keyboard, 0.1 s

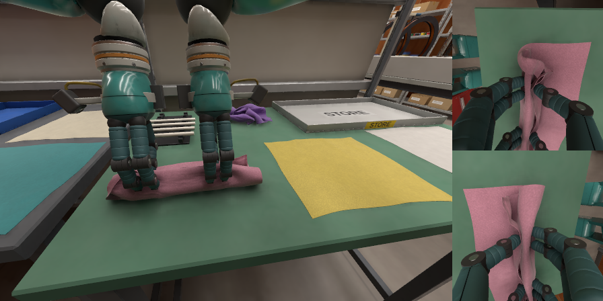R -17 167 210, 5 96 -27, 19 -27 -94, 13, tips 0 -18 144, 12 12 145, -12 12 146. L -122 166 191, 6 96 -27, -19 28 94, 11, tips 0 17 144, 12 -11 146, -12 -11 146. Base. Head -9 31. Camera 201, 0 52 85, 100 0 0

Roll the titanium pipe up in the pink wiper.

R> r1 w2 k2 l1 x13 L> d1 r1 w2 k2 l1 x7 thumb 0 -2 0 index 0 2 -1
